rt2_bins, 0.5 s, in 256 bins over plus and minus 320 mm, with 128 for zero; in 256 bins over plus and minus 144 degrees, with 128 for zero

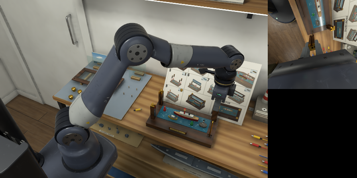R 421 -422 225, 0 0 -100, 100 2 0, 20. Base. Camera -265 -458 877, 65 39 -66, 47 -88 -6

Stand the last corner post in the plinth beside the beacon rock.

0 128 128 126 128 128 128 255 128 128 128
